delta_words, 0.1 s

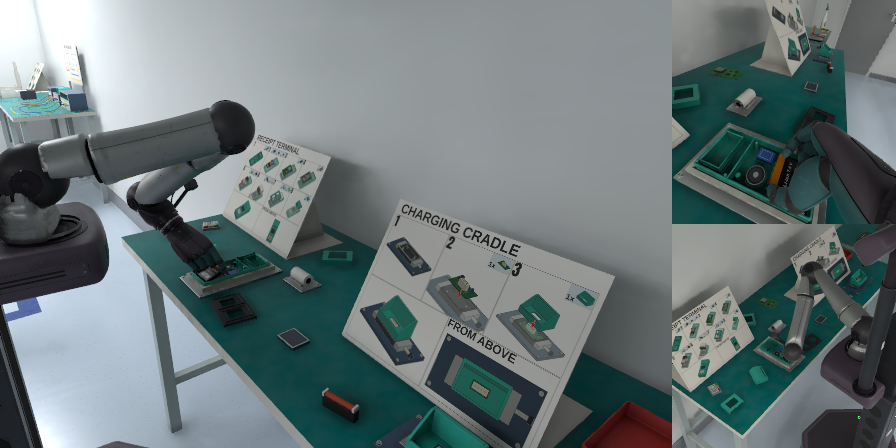R -291 540 1079, 37 87 31, 65 0 -76, 26, tips 15 19 124, 15 74 125, 7 45 62, -11 43 56, -22 41 51. Base. Camera 583, 0 37 93, 100 0 0

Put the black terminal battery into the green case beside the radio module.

R left 1 down 4 cw 3 close 15t501519496i502482496m500500500r500500500l501499501 B500500500
